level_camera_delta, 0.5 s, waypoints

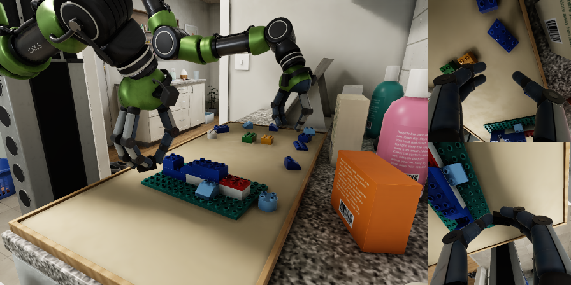R -113 160 413, -3 100 -4, -70 -5 -71, 18, tips 0 -19 144, 12 9 143, -12 23 147. L 208 161 685, -2 100 3, 49 3 -87, 43, tips 0 30 145, 12 -30 147, -12 -30 146. Base. Camera 251, 0 30 95, 100 0 0

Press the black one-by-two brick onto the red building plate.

R630482513500451499486t500507498i500501501m500484495 L575514580502462500501t500500500i500500500m500501500 B500500500
